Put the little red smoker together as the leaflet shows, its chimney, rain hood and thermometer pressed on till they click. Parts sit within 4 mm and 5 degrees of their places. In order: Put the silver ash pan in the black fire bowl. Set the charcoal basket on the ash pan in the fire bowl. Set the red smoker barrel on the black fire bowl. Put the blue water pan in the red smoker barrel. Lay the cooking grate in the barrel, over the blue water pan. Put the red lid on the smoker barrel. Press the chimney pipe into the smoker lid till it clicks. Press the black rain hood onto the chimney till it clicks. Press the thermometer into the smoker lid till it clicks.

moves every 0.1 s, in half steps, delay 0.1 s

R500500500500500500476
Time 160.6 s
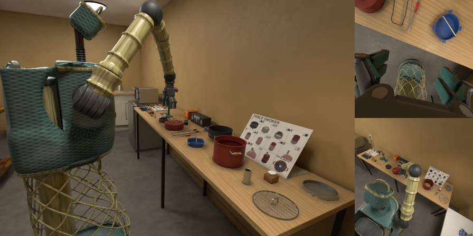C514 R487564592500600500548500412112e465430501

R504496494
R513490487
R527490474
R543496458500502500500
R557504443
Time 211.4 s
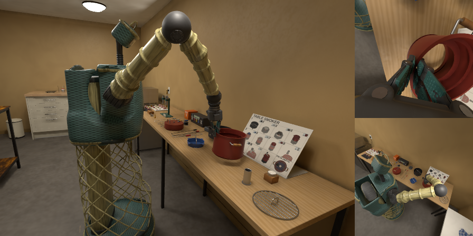C514 R563587522513599501599487508008e498457445

R508444592500498494500e512468561
R509448594e515470564
R507452595502498493500
R509458596502498493500
R508462599
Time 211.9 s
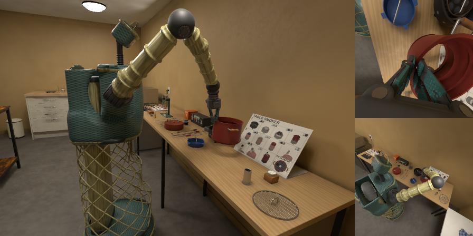C514 R565573549513599501599487510008e504449466

R509464601500498494500e519484574
R509466601e518490572
R508470599503498495500
R508474599
R509478602502498493500
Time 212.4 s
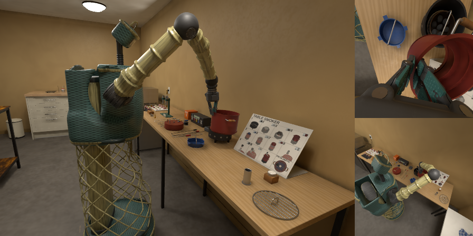C514 R567567574512599501599488511008e509447482

R508484605e516498585
R507490603502498493500e517506583
R508498599502498493500e517508583
R507510582e515510575
R505518564e513510563
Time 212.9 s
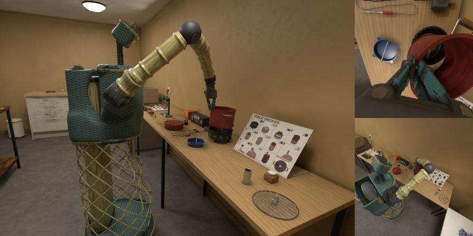C514 R569566603513599501598487512008e516450508

R503522539501498496500e508510544
R503520520
R501514504
R500504500
R498498501
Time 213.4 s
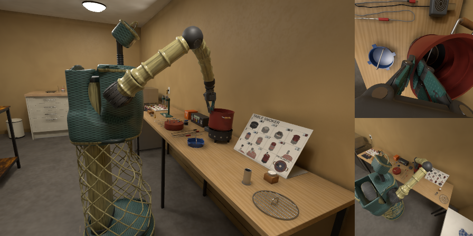C514 R570572609513599501598487513008e518454514

R498496501501500491500
hold
hold
hold
R500494500502500493500
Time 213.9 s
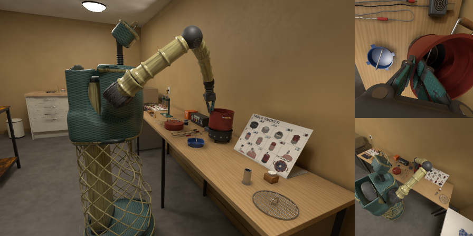C514 R570572609514599502598486513008e518453515

hold
hold
hold
R500494500500500494500
R500498500
R499502498499498492500
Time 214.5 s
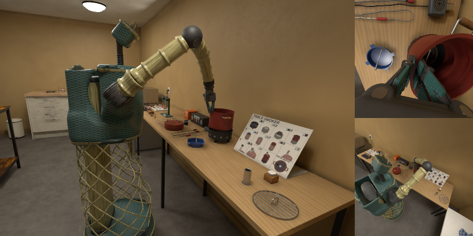C514 R570572609515599502598485513008e518453515

R499506498
R499510498501498491500
R498514501
R498512501501500496500
R498510501
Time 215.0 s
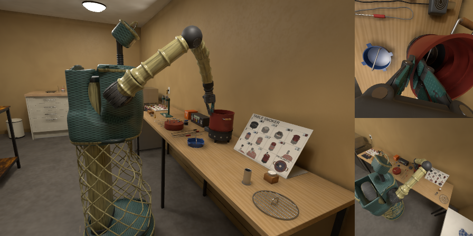C514 R570577608517598502597483515008e518453516

R500506500
R498502501
R498498501
hold
hold
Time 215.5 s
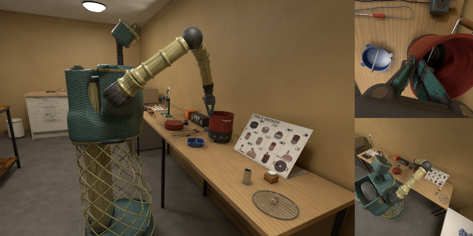C514 R570579608517598502597483514008e519454517

R498494501
hold
R498494501500500494500
hold
R500500500500500500536
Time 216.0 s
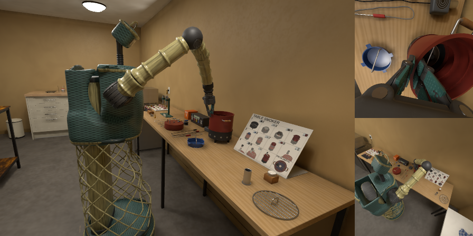C514 R570579608517598502597483515008e518454517

hold
R502500499
hold
hold
R498492501
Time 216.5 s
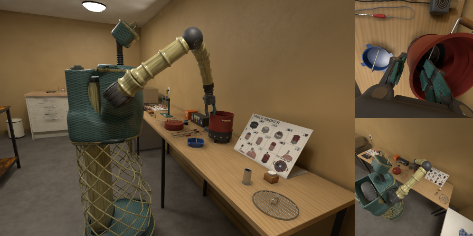C514 R570578608517599502597483515044e519454517

R500480500
R497458499
R492440496
R474440479499504503500e477470463
R452452457499508509500
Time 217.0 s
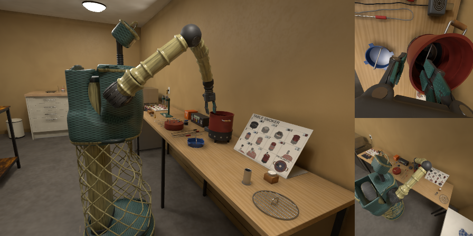C514 R569569608517599502597483514044e514448512

R438488441499512511500
R435526438499512511500
R437556443499510511500
R445570451499510511500e509514476
R451580455499508511500
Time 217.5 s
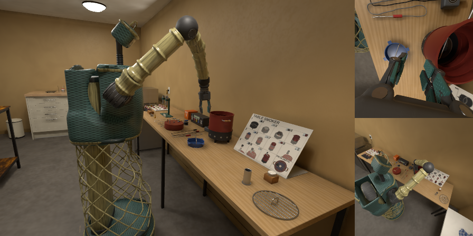C514 R553573593509600501599491505044e511445502

R457586460499508509500
R463590464498508507500
R465592472500506506500e528532514
R473582477499504504500e528534514
R481570481499502504500e525528517
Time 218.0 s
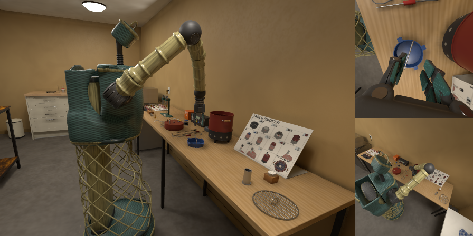C514 R543596583502600500600498498044e517453504

R487552487501502502500e517520518
R492536494
R496520499
R497510499
hold
